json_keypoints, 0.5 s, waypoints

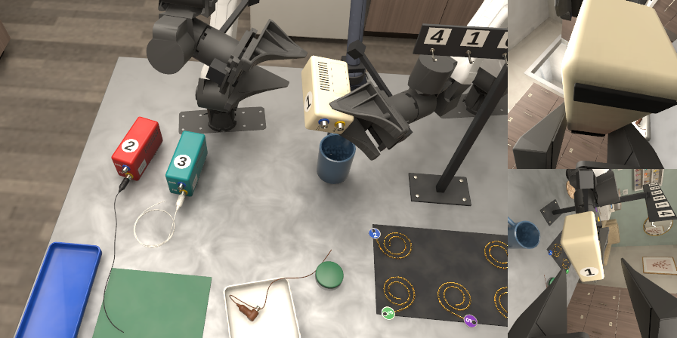R 204 -173 292, 40 85 -33, 13 31 94, 75. L 271 -115 250, 48 -86 17, -15 -28 -95, 50. Camera 785 -270 850, -57 3 -82, 7 100 -1
{"right": {"points": [155.6, -275.4, 332.0, 197.5, -187.5, 247.3, 209.7, -158.4, 336.9]}, "left": {"points": [213.1, -11.7, 229.5, 266.0, -124.3, 217.3, 276.6, -104.9, 283.4]}}

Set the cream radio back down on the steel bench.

{"right": {"points": [150.4, -271.8, 327.5, 192.1, -182.3, 244.4, 203.7, -154.5, 334.5]}, "left": {"points": [213.1, -11.7, 229.5, 266.3, -123.6, 219.6, 276.2, -105.5, 281.1]}}
